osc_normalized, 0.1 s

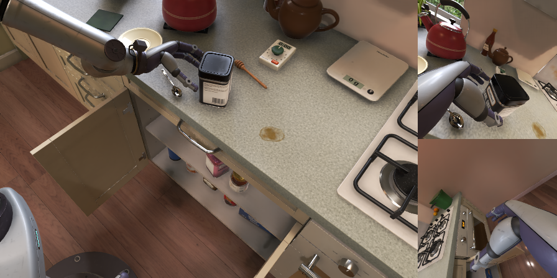R 370 -231 1087, 90 18 -40, 5 -95 -31, 106, tips 16 -12 136, 28 115 137, 6 116 138, -18 116 134. L 650 287 993, 71 -50 -50, -57 -82 1, 93, tips 17 3 137, 28 -106 138, 5 -106 138, -17 -108 134. Camera 446 -280 1571, 22 51 -83, 93 -36 2

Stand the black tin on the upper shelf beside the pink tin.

[0.000, 0.000, 0.000, 0.000, 0.000, 0.000, -1.00, 0.000, 0.000, 0.000, 0.000, 0.000, 0.000, 0.000, 0.000, 0.000, 0.000, 0.000, 0.000, 0.038, -0.026, -0.018, 0.000, 0.000, 0.000, -0.70, 0.000, 0.000, 0.000, 0.000, 0.000, 0.000, 0.000, -0.006, 0.000, 0.000, 0.000, 0.000]
